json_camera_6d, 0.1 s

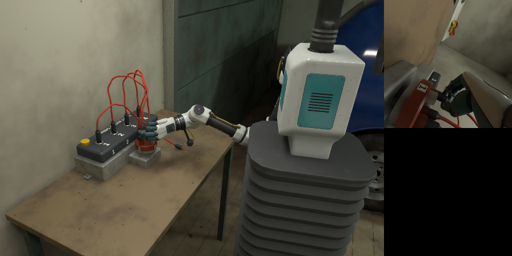R -203 24 1221, -96 4 28, -24 38 -89, 7, tips 15 31 126, 22 57 127, 6 49 126, -10 43 56, -22 42 51. Base. Camera 1567, 3 -88 -47
{"arm": {"position": [-0.203, 0.024, 1.221], "rotation": [0.142, 0.925, 0.352, -0.245, 0.377, -0.893], "gripper": 0.007, "thumb": [0.015, 0.031, 0.126], "index": [0.022, 0.057, 0.127], "middle": [0.006, 0.049, 0.126], "ring": [-0.010, 0.043, 0.056], "little": [-0.022, 0.042, 0.051]}, "base": [0.000, 0.000, 0.000]}

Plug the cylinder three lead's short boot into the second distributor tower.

{"arm": {"position": [-0.203, 0.028, 1.225], "rotation": [0.144, 0.925, 0.351, -0.244, 0.377, -0.894], "gripper": 0.000, "thumb": [0.018, 0.063, 0.114], "index": [0.021, 0.041, 0.121], "middle": [0.005, 0.036, 0.118], "ring": [-0.010, 0.043, 0.056], "little": [-0.021, 0.042, 0.051]}, "base": [0.000, 0.000, 0.000]}
